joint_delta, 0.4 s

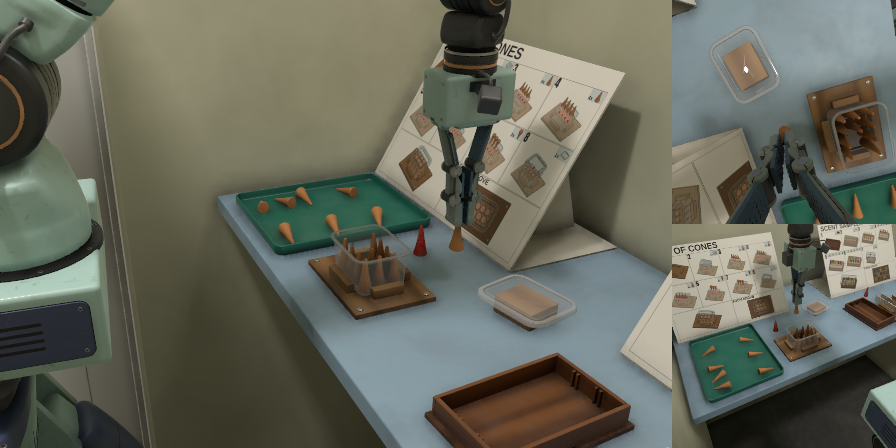R joints 5 37 21 97 -17 49 -71, 543 90 105, 1 -1 -100, -100 -7 -1, 4. Torso joints 345. Camera 128 -667 476, 28 86 -42, 95 -31 0

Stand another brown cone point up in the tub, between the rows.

R493396529630526477527497
